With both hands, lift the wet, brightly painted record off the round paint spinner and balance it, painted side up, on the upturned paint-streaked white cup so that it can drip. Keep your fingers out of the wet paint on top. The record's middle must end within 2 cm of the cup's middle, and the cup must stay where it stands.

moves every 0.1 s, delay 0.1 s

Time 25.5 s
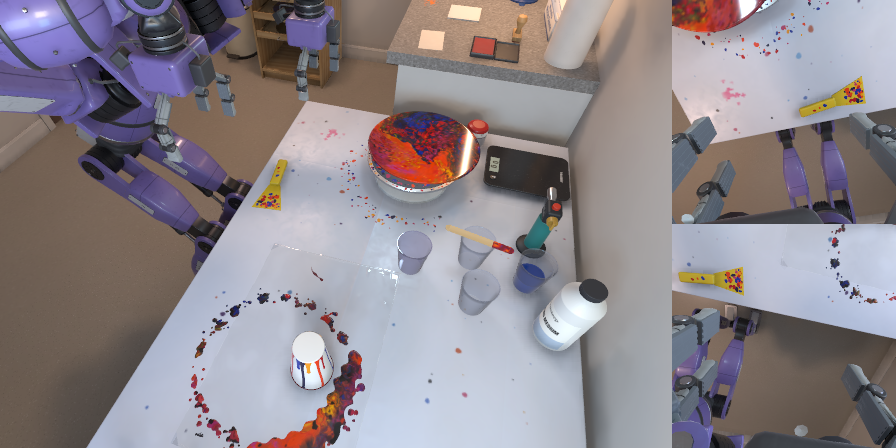C552 R437611391500600500469500405128e358564363 L485631463500600500469500405128e494584546

hold
R505503502502500499500 L505500504501502498500
R512507504505500496500 L512500509502504495500
R522512507510500493500 L521501516503507490500
R531517511514500490500 L530502522504511485500
R539519514517501487500e512530480 L536502526505514482500
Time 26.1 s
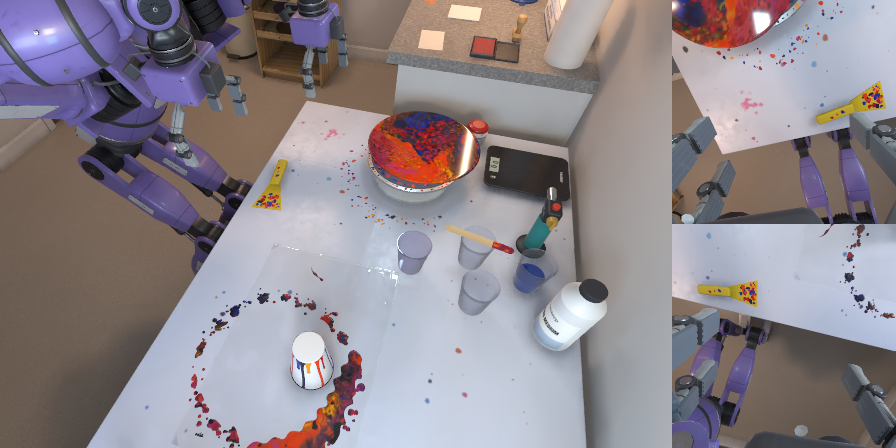C552 R445616394509599514470516406128e362572357 L493631470515599504459509409128e493584550

R544518516519502486500e510527483 L539502529505515480500
R547516517520503485500e509521488 L539503530506515479500
R548514517520505484500e507517491 L538504529506516479500
R547512515520506484500e508517492 L537506527506516478500
R547510514520507485500e510517492 L536506525506516478500
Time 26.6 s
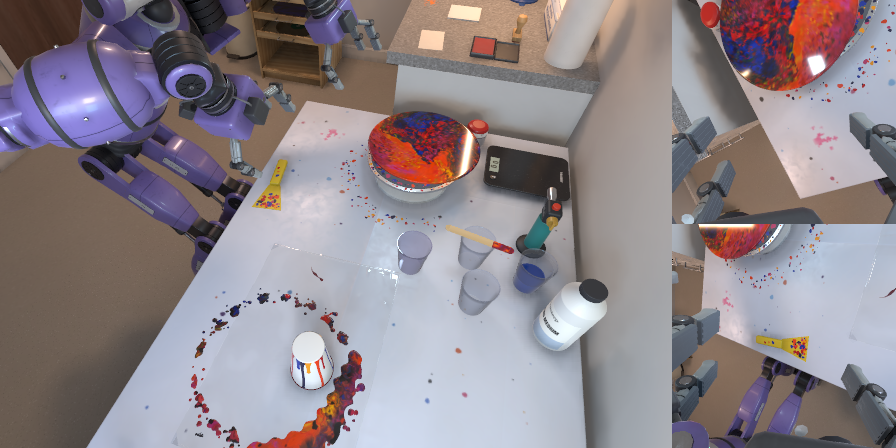C552 R470625403535581547474556422128e368585350 L514633486552585504444538427128e487587567

R547510512519508485500 L534508524506516479500
R546510510518509486500 L533508523506516478500
R545510508518510486500 L531509522506516478500
R545510505518512486500e516534492 L530510520505516479500
R544512503518513487500 L528512518505516479500
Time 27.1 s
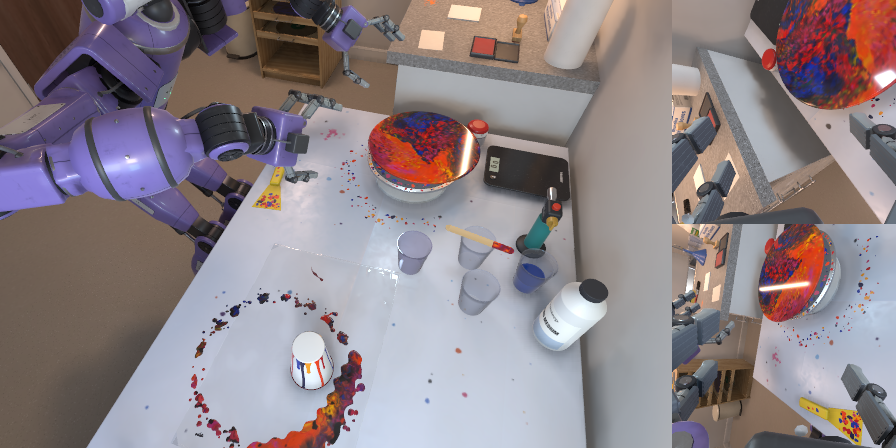C552 R495630409561550562480585451128e377600345 L532638498581559493446568450128e475593586

R542514501518514489500 L526514517505516478500
R540517499517515490500 L524515514505516479500
R536519497515516491500 L521516513505515480500
R532522497514516492500 L519518511505514481500
R528523497512516493500 L517520508505514482500
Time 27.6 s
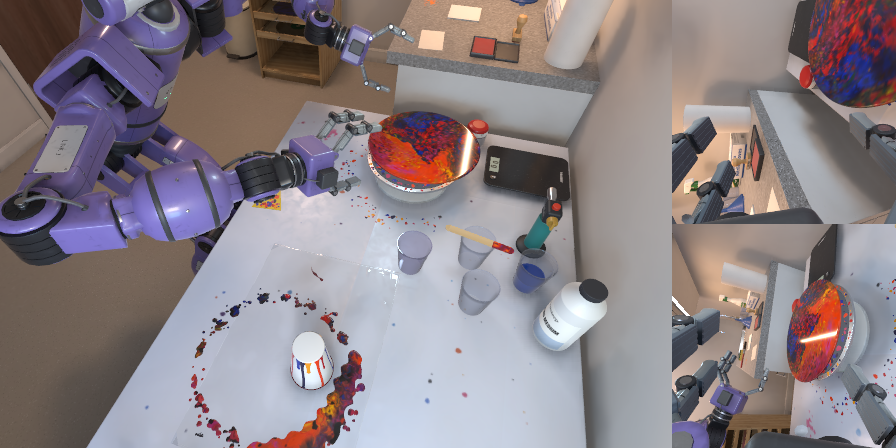C552 R514639409581522554487597481128e385617343 L543645505592530475463588471128e465597596

R524527496511517494500e526500503 L515523506505514484500
R521530495511518495500e526510504 L513525504504513484500
R518537495510519497500e527522506 L512527502504512485500
R514539496508519498500e526527508 L510528500504511487500
R509535498506516500500 L507524499503509490500
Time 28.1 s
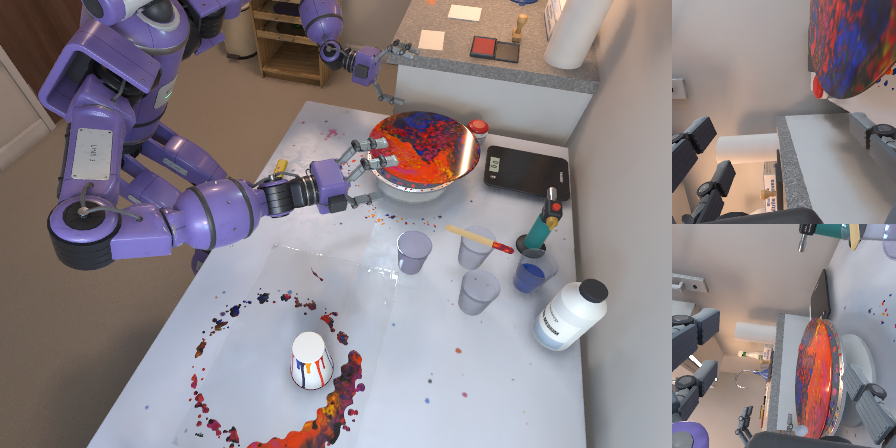C552 R526655407596505528494600506128e399624346 L551658508589505455487598486128e465604597

R504526499504512500500 L504519498501506493500
R501515499502507500500 L502511499e508506495
R500507499 Le504500496
L500499499501500500500
hold
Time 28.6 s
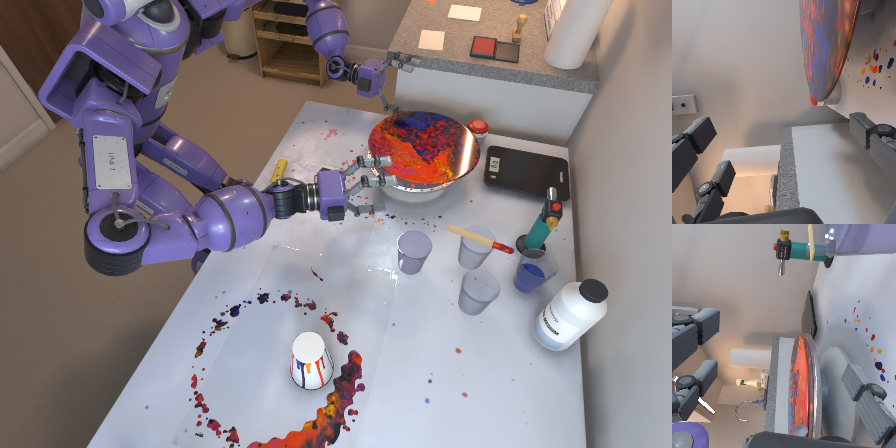C552 R528665407599503514495599512128e405634349 L553665508586499448494599489128e469610595

hold
R505499501 L505499497
R513499502 L511499493
R523499503 L519499488
R531499504 L527499484
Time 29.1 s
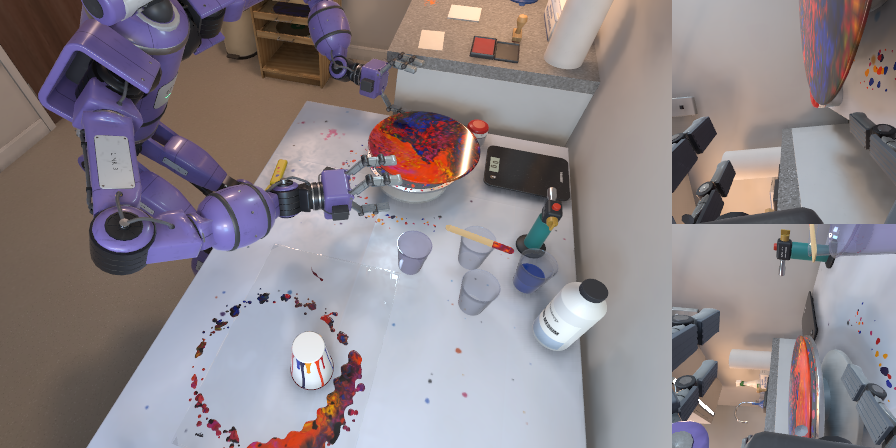C552 R533664408599503514495599512128e409635350 L557664505586499448494599489128e471611593

R535498505 L530498481
R535498505 L530498481
R529497504 L525497484
R521497503 L519497488
R512497501 L511496493e507501491
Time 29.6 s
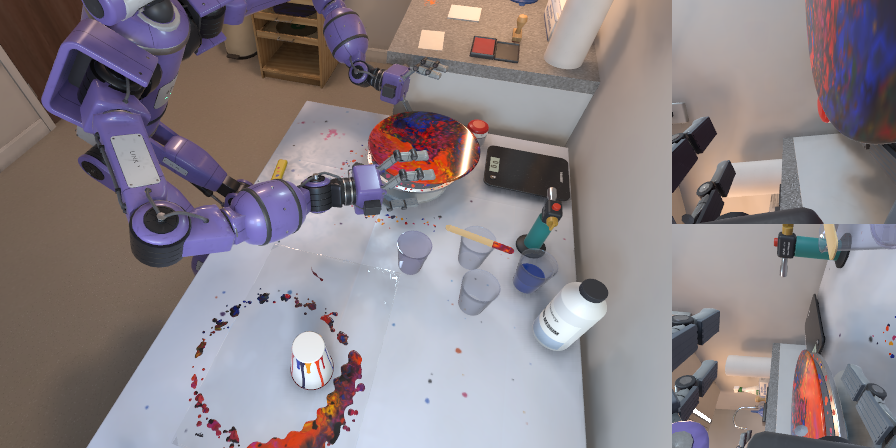C552 R549663410599503514495599512128e420638356 L571664496586499448494599489128e478616586

R505499500 Le504498495
hold
hold
hold
hold
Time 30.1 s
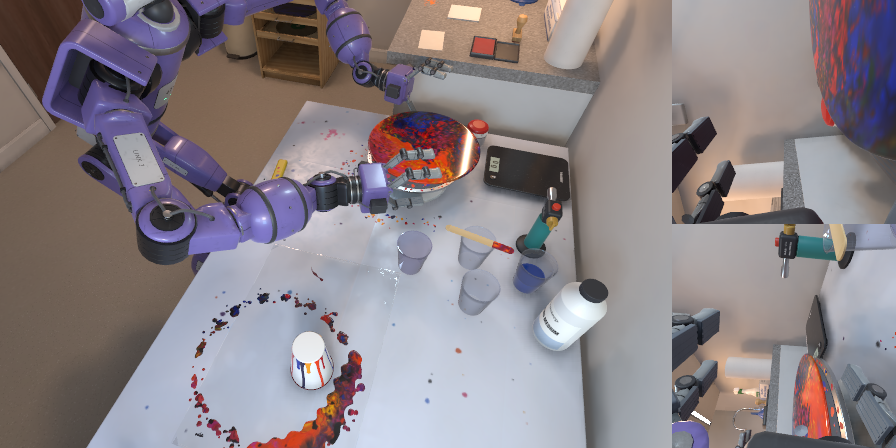C552 R551663410599503514495599512128e422638357 L573663495586499448494599489128e480616584

L500497499
L499494497
L496494494
L493497490
L492498485
L491499483
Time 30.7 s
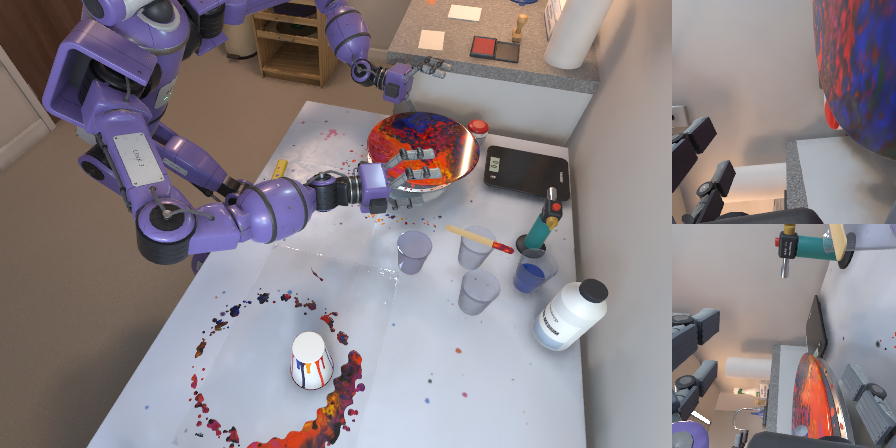C552 R551663410599503514495599512128e422638357 L571661493586500449494599489128e480615584

L491499483
L491499483501500501500
L493500485501500503500
L494500488501500503500
L497500493
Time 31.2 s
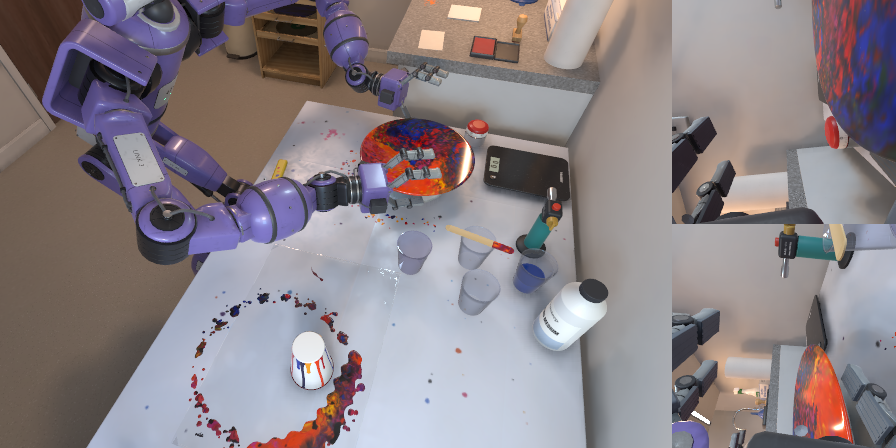C552 R551663410599503514495599512128e422638357 L567661483586502449492599491128e483616580

L499500497
hold
hold
R499496501 L500499500
R499492501 L500497500
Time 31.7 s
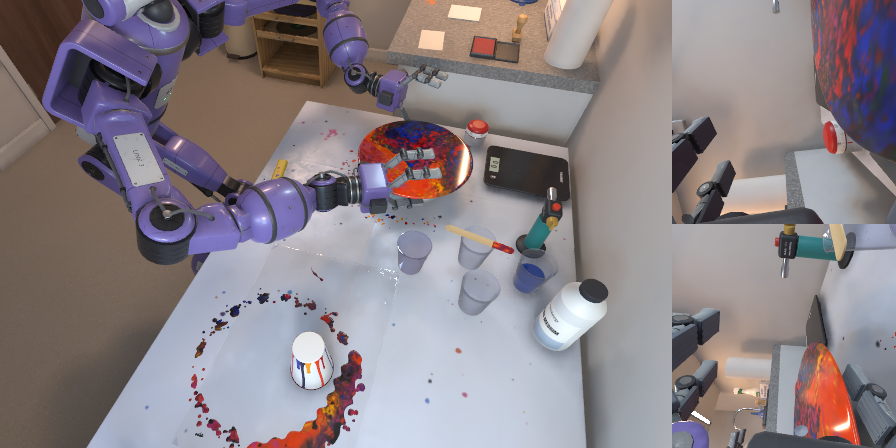C552 R551662410599503514495599512128e422638357 L566661482586503449491599491128e483616580

R499487501 L500492500e500492500
R500484501 L500488500
R500479500 L500482500
R500478500 L500480500
R500480500 L500481500
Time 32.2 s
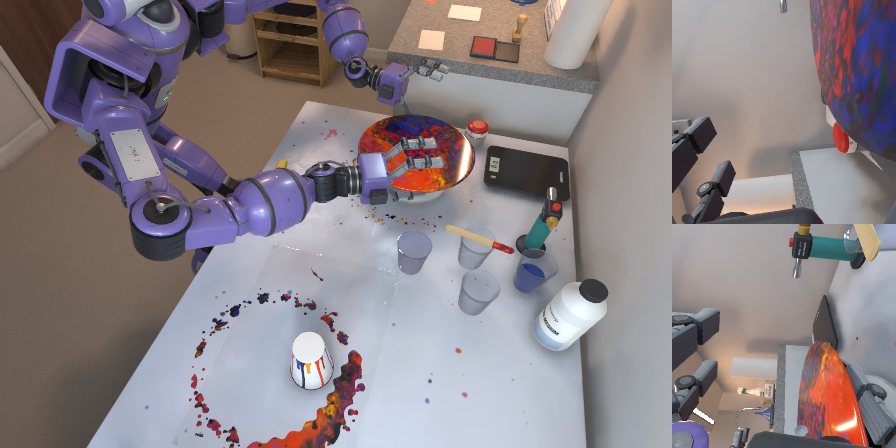C552 R551654411599503514495599512128e422633356 L566654482586503449491599491128e482613581

R500485500 L499484500
R500492500 L500491500
hold
R500500500
L500500500
hold
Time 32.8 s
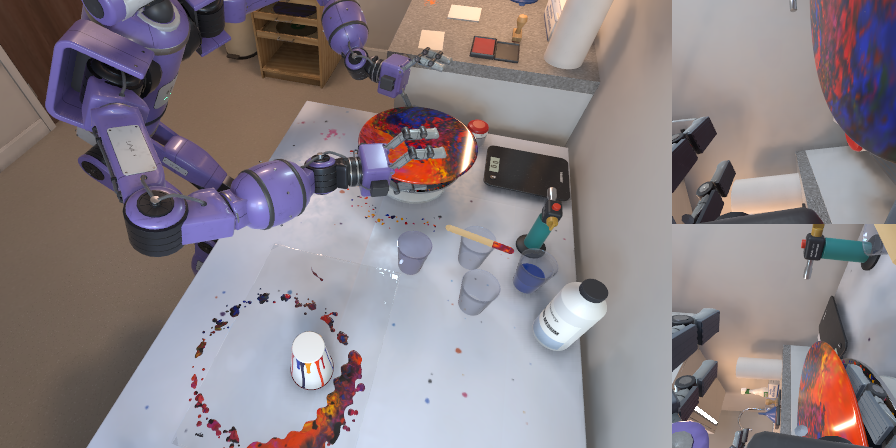C552 R551649411599503514495599512128e422628355 L566649482586503449491599491128e481610582

hold
R497496494500501500500 L498496494
R493492488 L495492488500501500500
R487488480500502500500 L491488479500502500500
R483488474500503500500 L489488473500503500500e509496486
R479488467500503500500 L487488465500503500500
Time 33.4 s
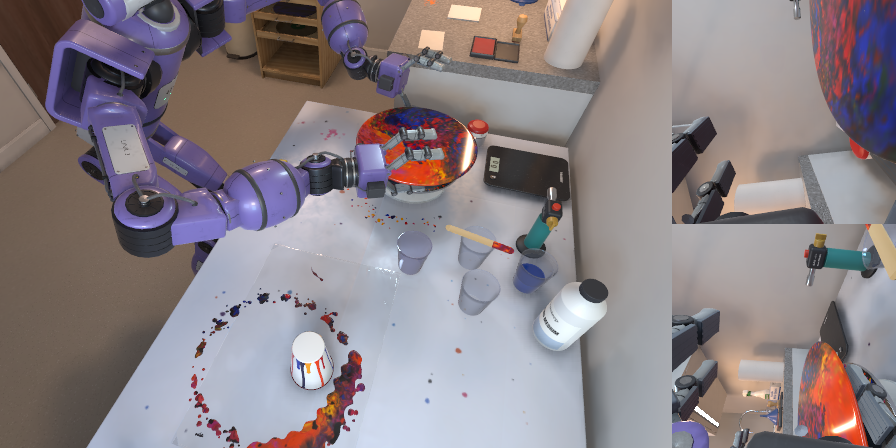C552 R548646406599503512495599512128e418625352 L564646477585503447491599491128e483609580

R476489461500503500500 L484488458500503500500
R474490457500503500500 L482489454500504500500
R473491456500504500500 L482491453500504500500e516498472
R472492456500504500500 L482492454500504500500
R472494457500504500500 L481494453500504500500
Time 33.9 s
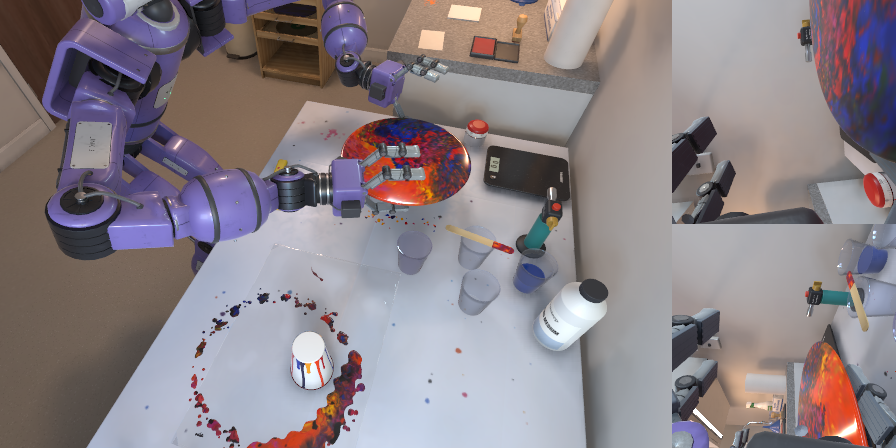C552 R535640384600503506496599512128e400616346 L556640454581503442491599492128e491609567

R473494456500504500500 L482494453500504500500e513503466
R473496456500504500500 L482495453500504500500e512501464
R472496456500504500500 L481495452500505500500e511500461
R472498457500504500500 L481498453500504501500e509502462
R474496457500504500500 L482496454500504500500e507502462
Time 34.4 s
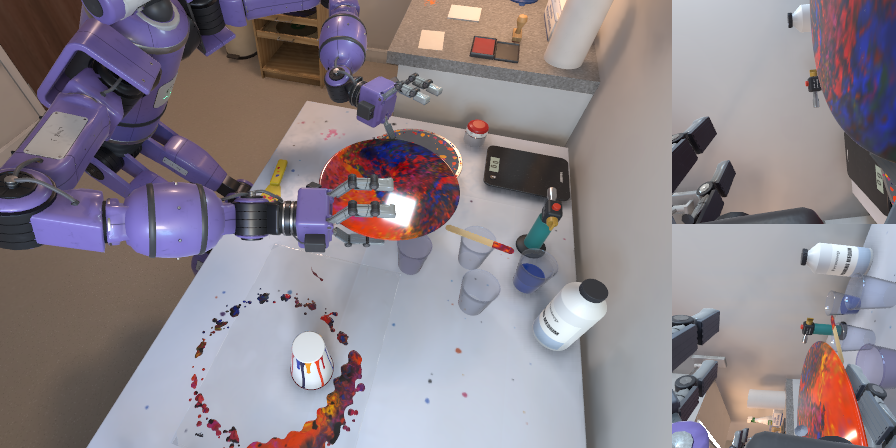C552 R518638358600504498497599512128e378603344 L546638425576503435490599493128e499610544

R474496458500504500500 L483496456500504500500e505502462
R474500459500504500500 L482500456500504500500e503504462
R474498458500505500500 L482497454500504500500e502503462
R473499457500505500500 L481500453500504500500e500503460
R472499456500504500500 L480500452500504500500e498503460
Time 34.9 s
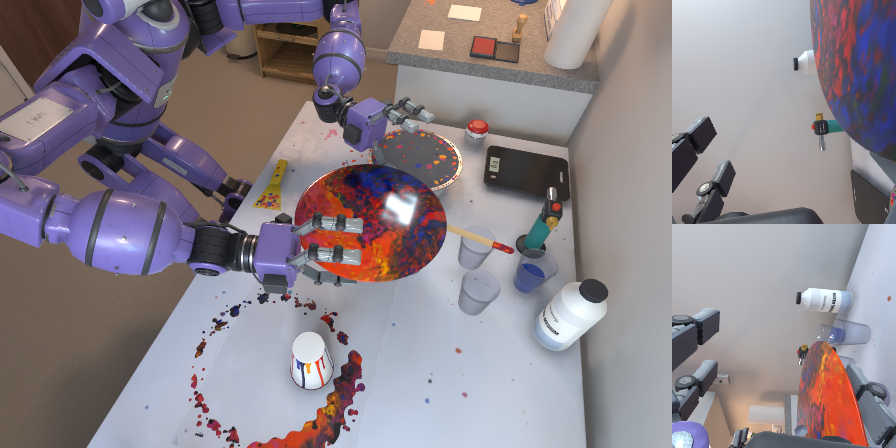C552 R506636337600503491498599512128e370594346 L538636402572503430489599494128e501612526

R472499456500504500500 L480498452500505500500e495502459
R471502457501504501500 L480501452500505501500e493504459
R472500457500505500500 L481500452500504500500e491504459
R472502457500505500500 L481502452500504500500e488505457
R473503456500504500500 L481503452500504500500e486505459
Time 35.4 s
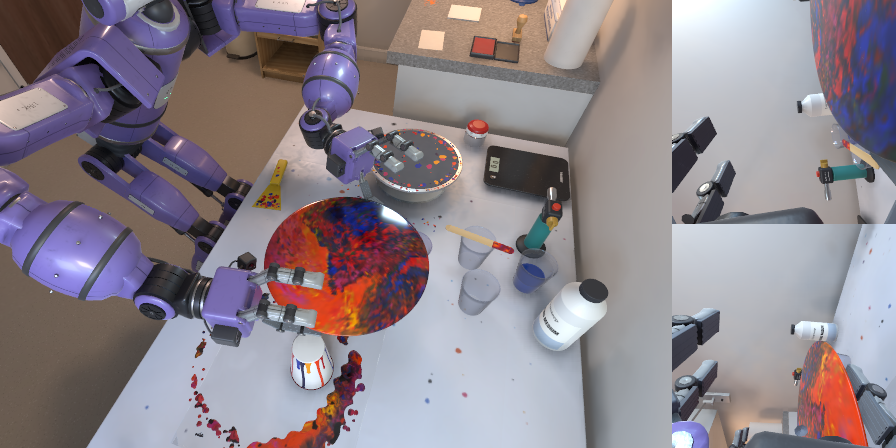C552 R491636313598503483499599512128e365587349 L527636375566503425489599494128e498614503

R473504457500504500500 L480504452500504500500e483506458
R473506458500505500500 L481506453500504500500e481508460
R474507460500505500500 L482506455500504500500e479508461
R477510465500504500500 L484509461500504500500e480510467
R481512471500503500500 L487512468500503500500e481511472
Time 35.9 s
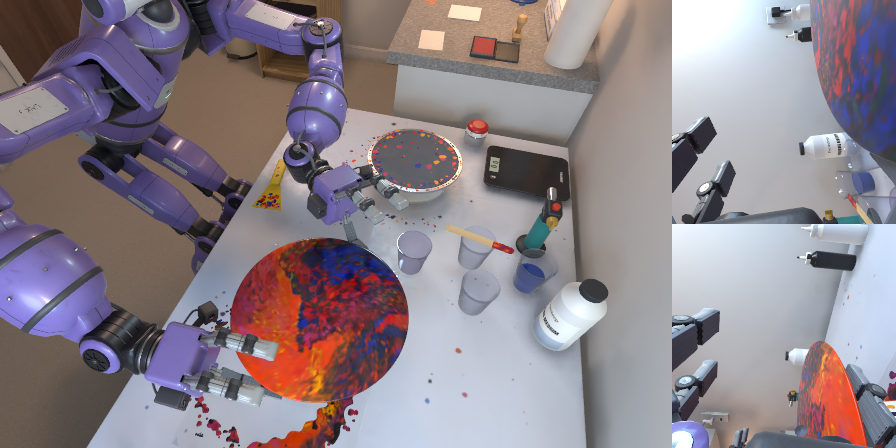C552 R475640287597503475500599513128e365589349 L517639347560503420488599495128e487619476

R488514482 L492515480500502500500
R494516491 L496516491
R499516497 L500517498
R500515499500501500500 L500516500
R500513500 L500513500
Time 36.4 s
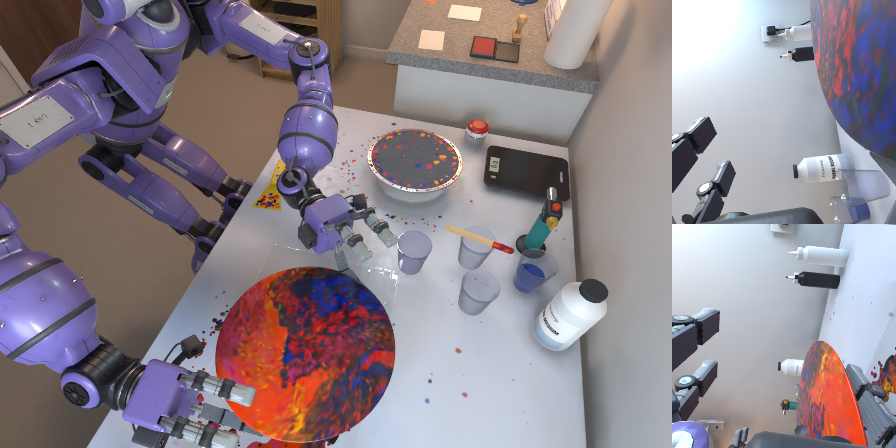C552 R471648280596503473500599512128e367595346 L514648339558503418489599496128e482625471

R500510501 L500510500
R500508501 L500508500
R500507500 L500508501
R500508500 L500508501
R500509500 L500509500
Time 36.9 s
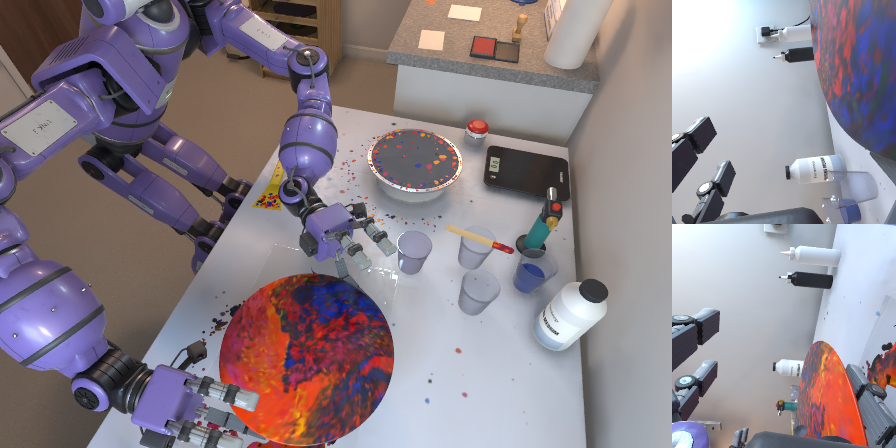C552 R471653280596503473501599512128e368598346 L514653339558503418489599496128e481628470

R500506500
R500502500 L500502500
hold
hold
R493500502 L496500506
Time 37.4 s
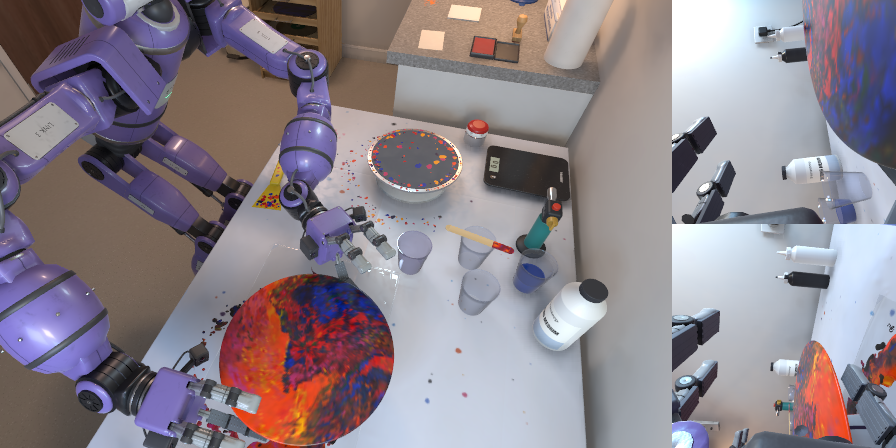C552 R471655280596503473500599512128e369599345 L514655339558503418488599496128e481630470

R485500504 L492500512e509495510
R477499507 L487499520
R471499510 L483499526
R465499511 L480500530
R462498512 L478498532e514497523
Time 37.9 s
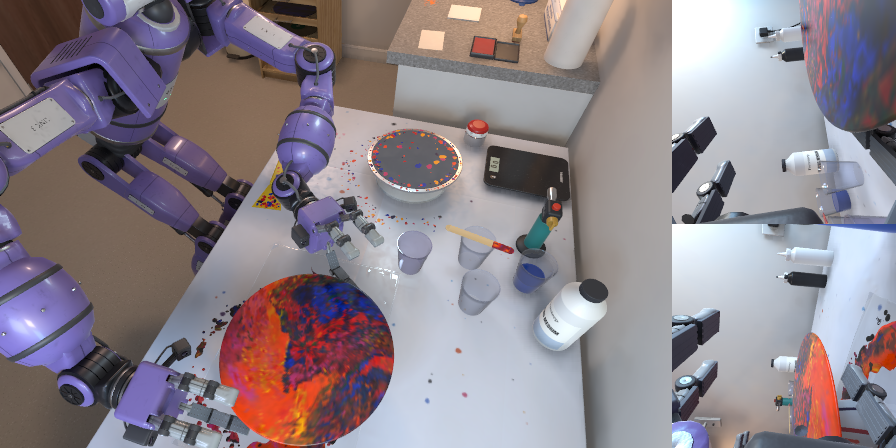C552 R459655283596503472500599512128e365591348 L507655349558503418488599496128e488629480

R461495512 L477495533e513495522
R463492511e491480509 L478492533e512493521
R468486510 L481487528
R475481508 L485482522
R483482505 L490482514
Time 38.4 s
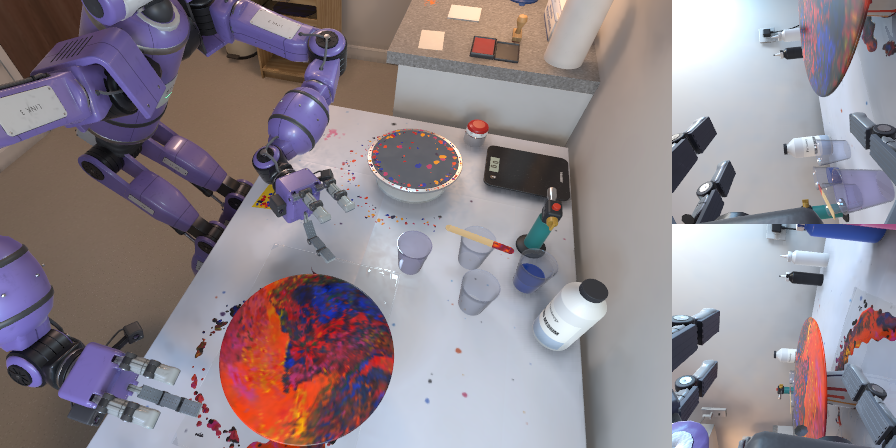C552 R440650289596503472500599512128e361579353 L495650365557503418488599496128e494625490

R490486503 L495485508
R496493501 L498492503
hold
hold
hold
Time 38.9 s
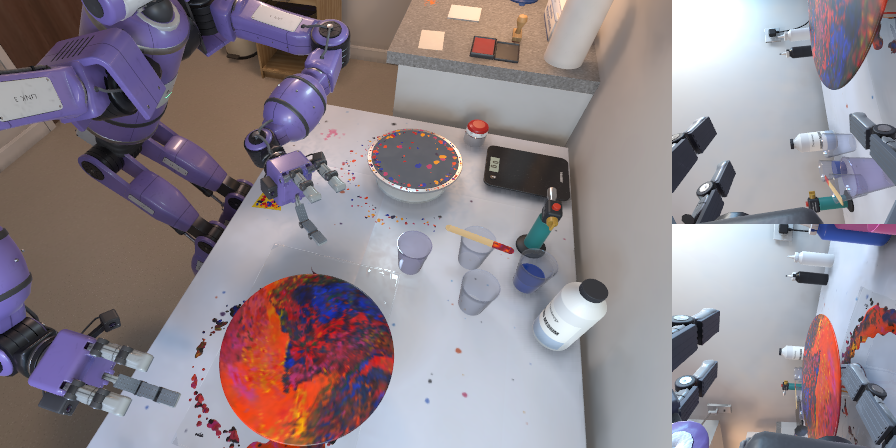C552 R436645290596503473500599512128e361576355 L493645368558503418488599496128e494623492

hold
hold
hold
hold
hold
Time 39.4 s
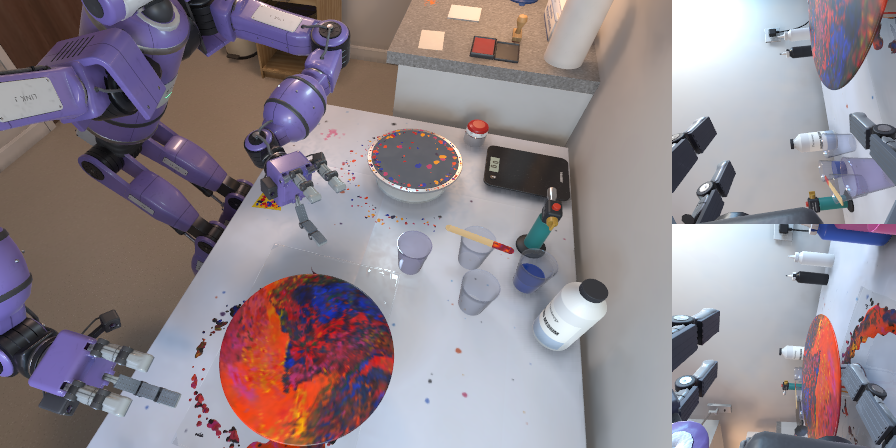C552 R436645290596503473500599512128e361576355 L493645368558503418488599496128e494623492

hold
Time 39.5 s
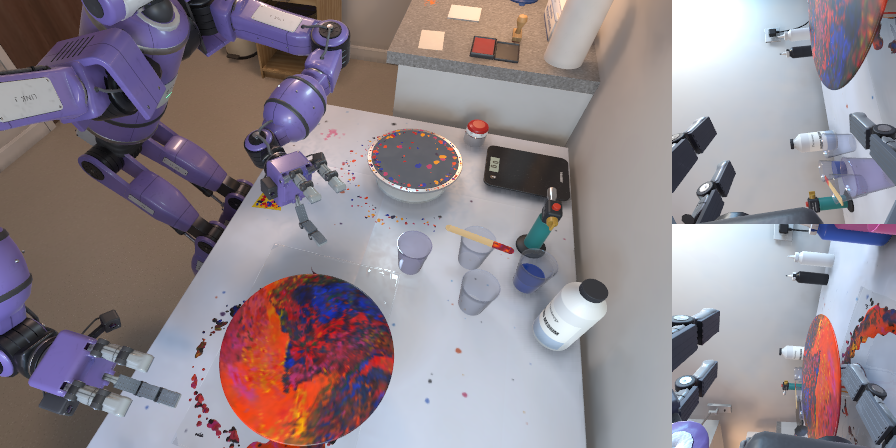C552 R436645290596503473500599512128e361576355 L493645368558503418488599496128e494623492

hold
hold
hold
hold
hold
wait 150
done
